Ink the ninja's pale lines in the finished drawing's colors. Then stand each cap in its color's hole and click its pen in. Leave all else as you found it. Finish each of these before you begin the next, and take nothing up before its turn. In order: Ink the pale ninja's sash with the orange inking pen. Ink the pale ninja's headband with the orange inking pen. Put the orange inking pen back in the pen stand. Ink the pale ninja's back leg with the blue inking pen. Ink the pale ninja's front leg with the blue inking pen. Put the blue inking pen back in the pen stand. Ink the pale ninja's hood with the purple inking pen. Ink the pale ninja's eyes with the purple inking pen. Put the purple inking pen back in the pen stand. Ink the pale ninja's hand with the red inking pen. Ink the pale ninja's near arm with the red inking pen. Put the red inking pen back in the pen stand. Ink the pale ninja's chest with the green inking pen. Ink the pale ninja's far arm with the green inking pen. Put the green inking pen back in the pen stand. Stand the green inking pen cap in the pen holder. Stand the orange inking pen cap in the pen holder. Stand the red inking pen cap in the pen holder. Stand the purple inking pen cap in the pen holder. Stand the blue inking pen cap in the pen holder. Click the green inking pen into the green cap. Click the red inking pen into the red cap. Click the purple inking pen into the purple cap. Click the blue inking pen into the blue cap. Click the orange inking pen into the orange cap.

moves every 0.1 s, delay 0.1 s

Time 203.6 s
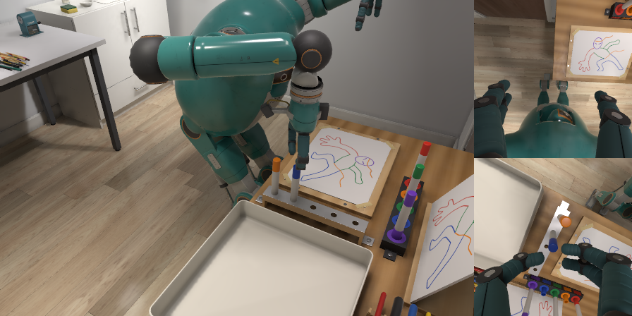C537 R528615400500600500506500600023t500479630i512519631m488520631e456566417 L586573504500600500449500414126t500575645i512426647m488426647e620549561

R499528500
R499534500
R500537500
R500535500
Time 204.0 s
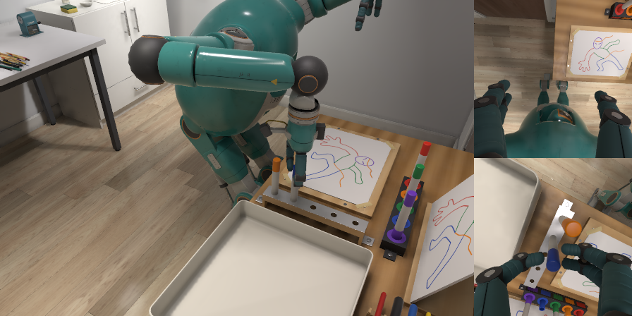C537 R528628400499600500506500600023t500479630i512519631m488520631e455566418 L586573504500600500449500414126t500575645i512426647m488426647e620549561

R500530500
R500521500
R500514501t500504500i500495500m500495500
R500509500t500505500
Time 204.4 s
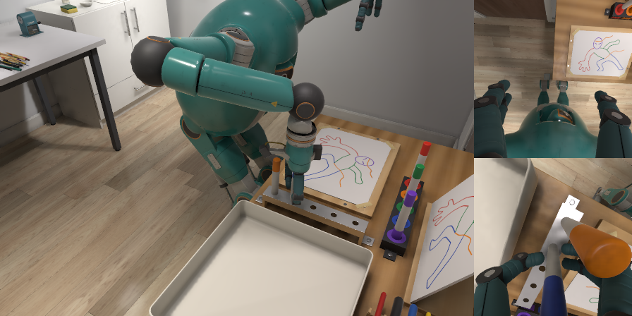C537 R528640400499600500505500600023t500479630i512519631m488520631e457567417 L586573504500600500449500414126t500575645i512426647m488426647e620549561

R500507500i500494500m500495500
R500504500t500504500i500494500m500494500
Rt500498500i500494500m500495500
Ri500494500m500494500
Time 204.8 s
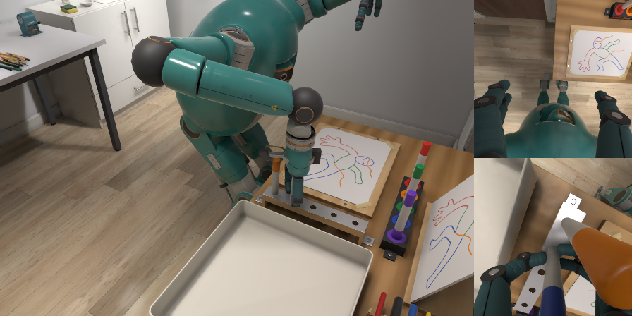C537 R528642400500600500505500600013t500484630i512513631m488514631e457567417 L586573504500600500449500414126t500575645i512426647m488426647e620549561

Ri500494499m500494499
Ri500499499m500494500
Rt500503499i500498498m500498499
Rt500507497i500495497m500496497
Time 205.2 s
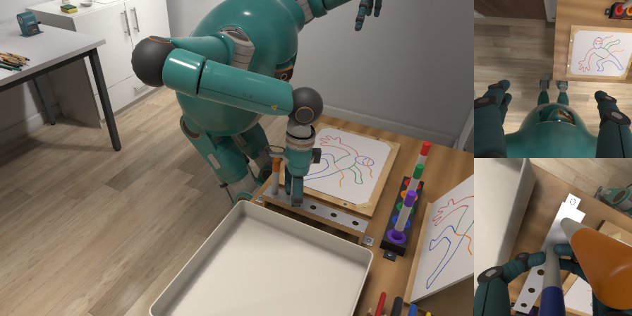C537 R528642401500600500505500600010t500482630i512509631m488509632e457567417 L586573504500600500449500414126t500575645i512426647m488426647e620549561

Rt500511495i500492496m500494495
Ri500492495m500493495
Rt500510495i500490495m500491495
R500502499
R500497499
R500491499m500491494
R500478500
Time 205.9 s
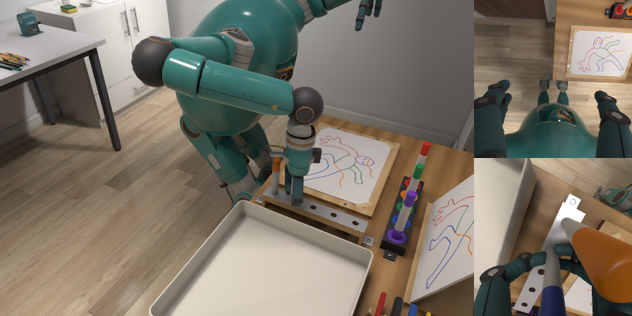C537 R528641401500600500505500600007t500484630i512509632m488509631e457567417 L586573504500600500449500414126t500575645i512426647m488426647e620549561

R501468501500499500500e496502501
R511464504500497500500
R524465508500493500500
R536473510500490500500
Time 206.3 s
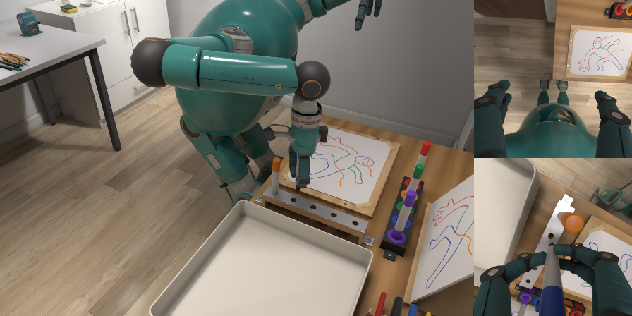C537 R530629401500600500503500600007t500484630i512509632m488509631e457567417 L586573504500600500449500414126t500575645i512426647m488426647e620549561

R545479510500488500500
R550486504500487500500
R552492497500486500500
R552497491500486500500
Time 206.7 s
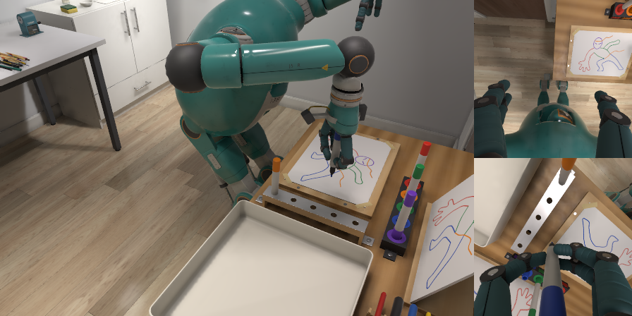C537 R551618404500600500483500599007t500484630i512509632m488509631e474567410 L586573504500600500449500414126t500575645i512426647m488426647e620549561

R552501486500486500500
R549507481500486500500
R545512476499487499500e545506502
R536515474499488499500i500490493m500492495
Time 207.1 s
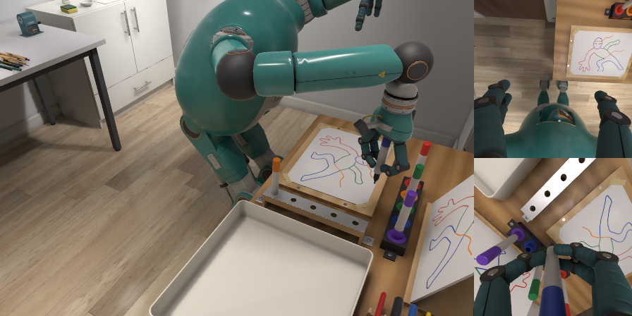C537 R573620397499600501463499593007t500484630i512509632m488509631e498570407 L586573504500600500449500414126t500575645i512426647m488426647e620549561

R527515474499490499500
R518513479499493500500
R512510485499495500500
R507506492499497499500
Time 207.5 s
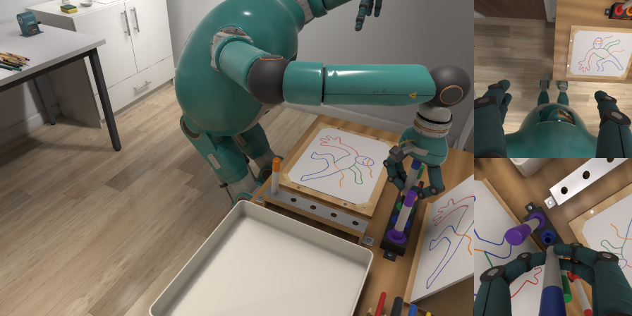C537 R583625388499600500451499587007t500484630i512509632m488509631e513574409 L586573504500600500449500414126t500575645i512426647m488426647e620549561

R503504496
hold
R500502500500500500500
hold
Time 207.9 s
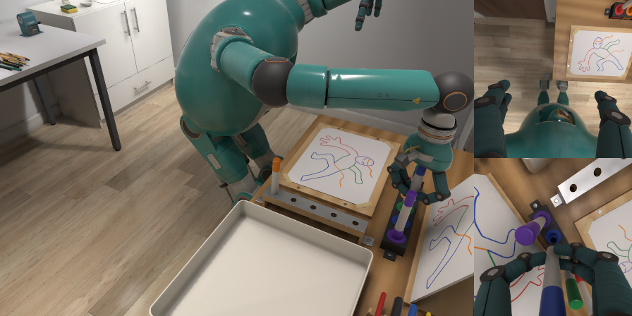C537 R586627385500600500449500586007t500484630i512509632m488509631e515575409 L586573504500600500449500414126t500575645i512426647m488426647e620549561

hold
hold
R499504500
R499510500
R499516501501500501500
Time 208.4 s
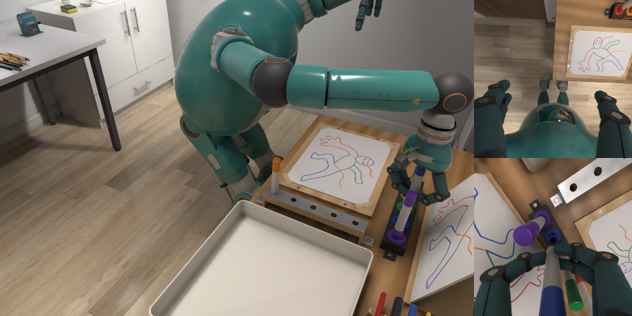C537 R585628385500600500449500586007t500484630i512509632m488509631e515575409 L586573504500600500449500414126t500575645i512426647m488426647e620549561

R500520501
R500520501
R500517500
R500515500
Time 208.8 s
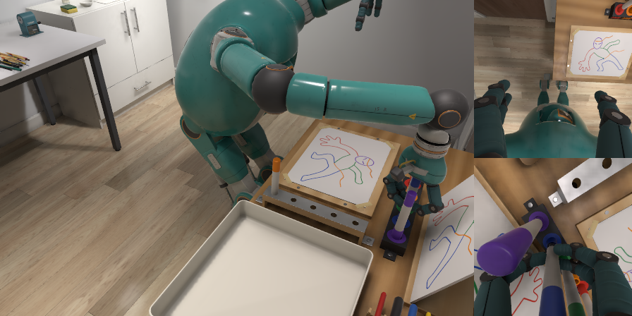C537 R585636386499600501449499586007t500484630i512509632m488509631e515579408 L586573504500600500449500414126t500575645i512426647m488426647e620549561

R500515500
R500517500500500501500
R500520500i500491495e504504500
hold
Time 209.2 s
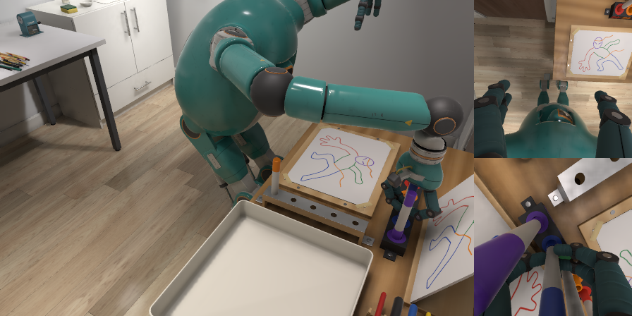C537 R585638386500600500449500586007t500484629i512509631m488509631e515580408 L586573505500600500449500414126t500575645i512426647m488426647e620549561

hold
R500516499
R500512499
R500504500
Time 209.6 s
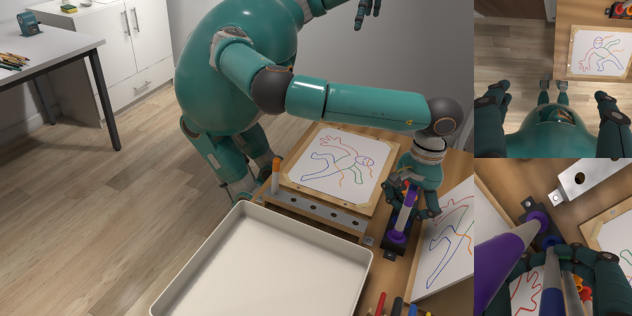C537 R585639386500600500449500586007t500484629i512509630m488509630e515579408 L586573505500600500449500414126t500575645i512426647m488426647e620549561

R500496500
R500492500
R500489500
hold
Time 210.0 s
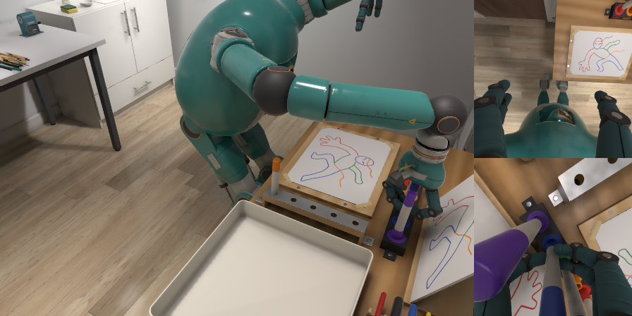C537 R585638386498600501449499586007t500484629i512509631m488509631e515579408 L587574504500600500449500414126t500575645i512426647m488426647e620549561

R500498500
hold
hold
hold
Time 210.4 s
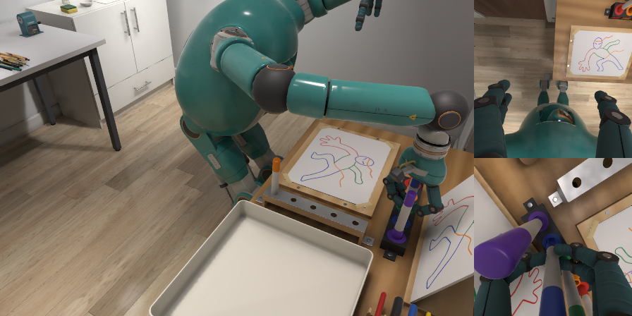C537 R585635386498600500449499586007t500484629i512509631m488509631e515578408 L586573504500600500449500414126t500575645i512426647m488426647e620549561

R500503500
R500506500t500507496i500493496m500493496
R500507500t500503499i500497499m500498499
R500506500t500499500i500501500m500501500
R500504500t500498500i500502500m500502500
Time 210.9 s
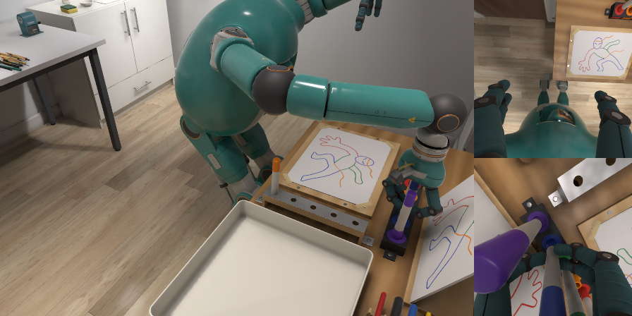C537 R585637386498600500449499586008t500484630i512509632m488509631e515579408 L586573504500600500449500414126t500575645i512426647m488426647e620549561

Rt500496499i500504499m500504499
R500500500t500496499i500505499m500505499
R500499500t500494499i500510499m500509499
R500495500t500498500i500508500
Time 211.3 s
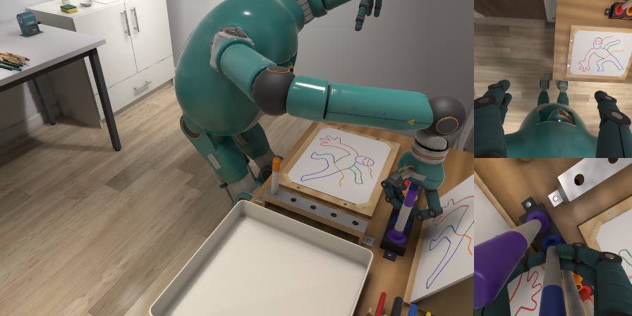C537 R585638386498600500449499586015t500481629i512512631m488512631e515579408 L586573504500600500449500414126t500575645i512426647m488426647e620549561

R500489500i500505500m500505500
R500479500
R500469500t500501500
R500462500
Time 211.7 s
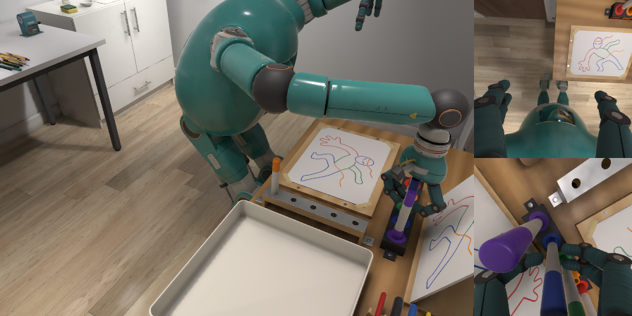C537 R585633386498600500449499586024t500478629i512519631m488519630e515578409 L586573504500600500449500414126t500575645i512426647m488426647e620549561

R500458500e506482505
R500456500500501500500e505478507
R496457501500503500500e503482505
R479474506500507500500e479488497
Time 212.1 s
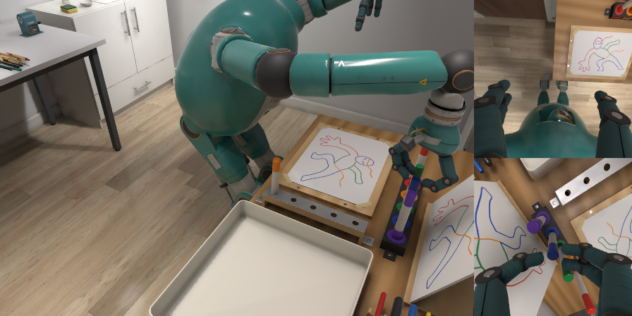C537 R585615386499600500449499586023t500479629i512519631m488519630e517570411 L586574504500600500449500414126t500575645i512426647m488426647e620550561

R461494511500510500500e455494490
R451502513500512500500
R450504514500512500500
R450505515500512500500
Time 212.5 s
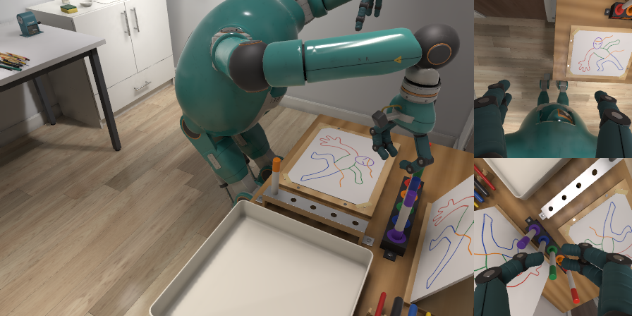C537 R571609390499600500462500592023t500479629i512519631m488519630e501567408 L586573504500600500449500414126t500575645i512426647m488426647e620549561

R450505515501512500500
R449505515501512500500
R449505515501512500500
R450505514500512500500
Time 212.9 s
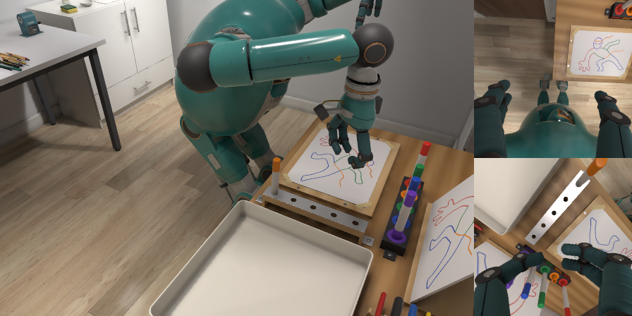C537 R549611397500600500479500598023t500479629i512519631m488519630e477567410 L586573504500600500449500414126t500575645i512426647m488426647e620549561

R451504514500512501500
R456504513501511501500
R463504511501509500500
R473503507500507500500e474503514
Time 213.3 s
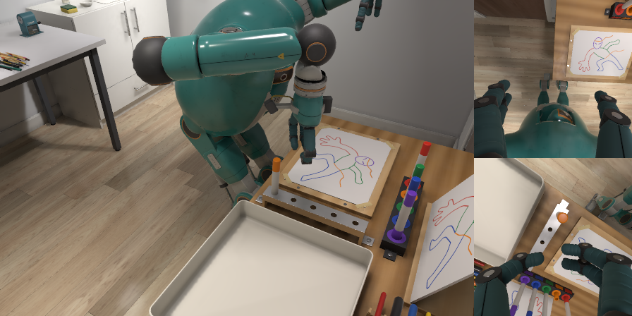C537 R528613403500600500497500600023t500479629i512519631m488519630e455566418 L586573504500600500449500414126t500575645i512426647m488426647e620549561

R482501505500504500500
R489501503500502500500
R493501501
R497500501500501501500
